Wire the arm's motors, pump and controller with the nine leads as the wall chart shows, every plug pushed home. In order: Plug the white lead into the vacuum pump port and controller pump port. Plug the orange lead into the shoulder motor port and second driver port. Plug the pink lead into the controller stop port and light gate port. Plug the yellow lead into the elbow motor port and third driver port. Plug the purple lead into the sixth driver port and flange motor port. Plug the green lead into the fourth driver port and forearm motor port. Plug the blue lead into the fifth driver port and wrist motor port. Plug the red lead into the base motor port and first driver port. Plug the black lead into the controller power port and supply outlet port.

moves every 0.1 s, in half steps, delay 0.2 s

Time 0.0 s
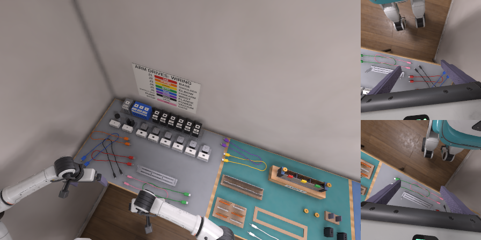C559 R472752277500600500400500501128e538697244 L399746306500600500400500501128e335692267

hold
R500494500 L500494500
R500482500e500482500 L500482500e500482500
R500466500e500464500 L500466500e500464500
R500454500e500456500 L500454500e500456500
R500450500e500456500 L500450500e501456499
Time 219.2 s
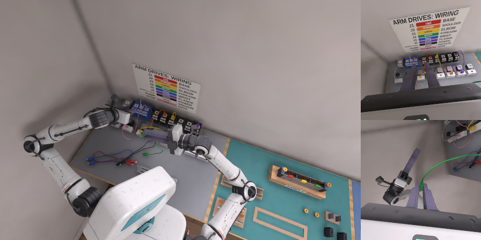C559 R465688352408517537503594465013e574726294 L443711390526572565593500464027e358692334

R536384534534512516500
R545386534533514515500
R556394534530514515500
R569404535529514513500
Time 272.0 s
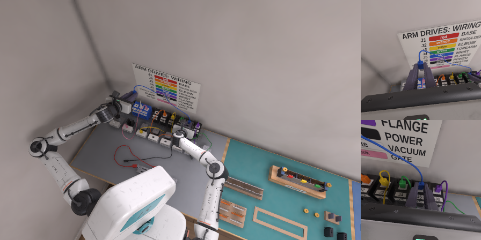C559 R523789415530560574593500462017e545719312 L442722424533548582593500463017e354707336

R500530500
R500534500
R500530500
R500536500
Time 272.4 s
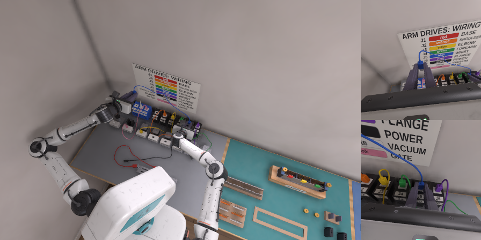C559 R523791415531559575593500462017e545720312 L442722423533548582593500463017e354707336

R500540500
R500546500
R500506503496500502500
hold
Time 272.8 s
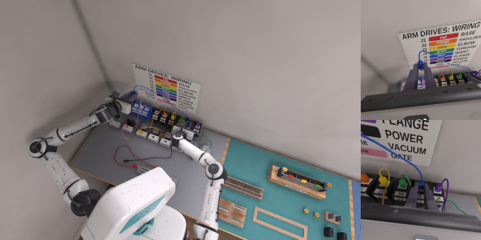C559 R523791415531557576593500462017e544721312 L442722423533547582593500463017e354707336

hold
hold
hold
hold
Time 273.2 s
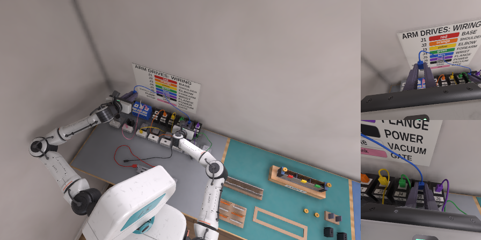C559 R523791416531559575592500462017e545720312 L442722424533548582593500463017e354707336

hold
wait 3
R500502500500500500500
hold
hold
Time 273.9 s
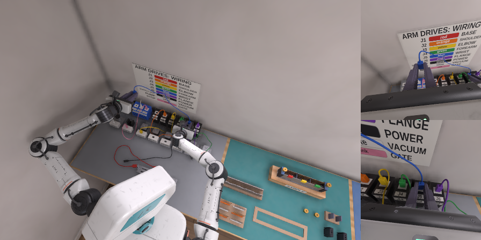C559 R523791416531559575592500462017e545720312 L442722424533548582593500463017e354707336

hold
R501502501500500500510
hold
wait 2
R499500501
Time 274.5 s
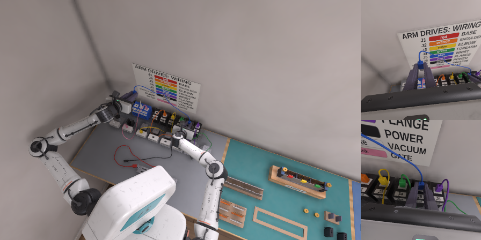C559 R523791416531559575592500462018e545720312 L442722424533548582593500463017e354707336

hold
R497496497499500501500
R495486487496500502500
R491468475496500502500
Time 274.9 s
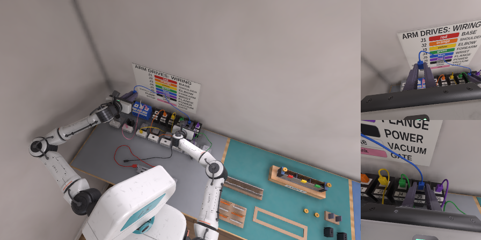C559 R523791416531559575592500462027e545720312 L442722424533548582593500463017e354707336

R488440461
R489418451497502503500 L501504496
R501410449e535430478 L510516487
R518410449494504503500 L519532474
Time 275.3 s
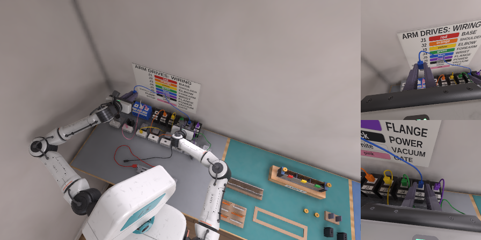C559 R520781409530561574593500462027e550711309 L442723424533548582593500463017e354707336

R537418444492506503500 L534550455
R548426438492506503500 L544566439
R553432435492506503500 L548572435
R556434432492506503500 L551572435
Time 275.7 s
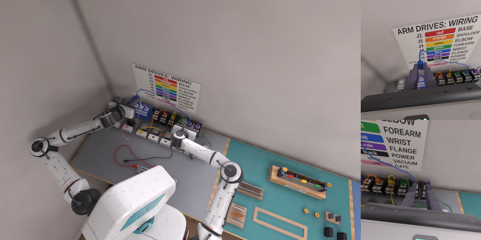C559 R525762397531564570591501459027e561697301 L447731416533547582593500463017e355709338

R558436431493506504500e555458436 L549574434
R558438431493506504500e551460432 L549574434
R558438431492506503500 L549572434
R556438429492506503500 L549572434
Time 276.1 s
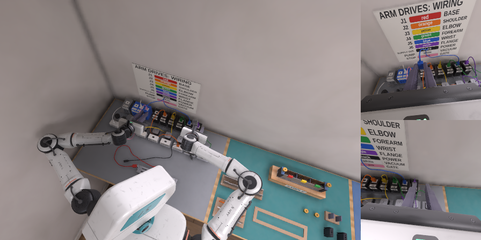C559 R539746380531569565590502456027e573688287 L459749400533547582593500463017e362713344

R558438431492506503500 L549572434e571528545
R558438431492506503500 L549572434
R556438429492506503500 L549574436
R556438429492506503500 L548576438
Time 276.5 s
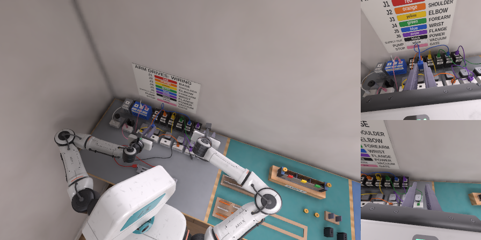C559 R550732364532573561588501452027e583684271 L470765385533547582593500463017e378720353

R558436431492506503500 L540584447
R558438431493506502500e517492433 L530592462
R552442436493506502500 L520596491
R544450445 L512590522e514534494
